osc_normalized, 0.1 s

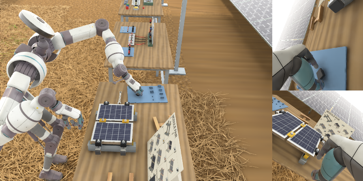R 443 -531 212, 0 0 -100, 100 -1 0, 23, tips 21 28 153, 22 89 155, 9 54 93. L 810 86 37, 30 38 -87, -78 63 1, 26, tips 21 -26 153, 22 -90 155, 9 -54 93. Base. Camera 801 -1632 1232, 0 83 -56, 100 2 2

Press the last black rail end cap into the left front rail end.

[0.000, 0.000, 0.000, 0.000, 0.000, 0.000, 0.61, 0.000, 0.000, 0.000, 0.000, 0.000, 0.000, 0.000, 0.000, 0.000, 0.000, -0.001, -0.018, 0.000, 0.000, 0.000, 0.57, 0.000, 0.000, 0.000, 0.000, 0.000, 0.000, 0.000, 0.000, 0.000, 0.000, 0.000, 0.000]
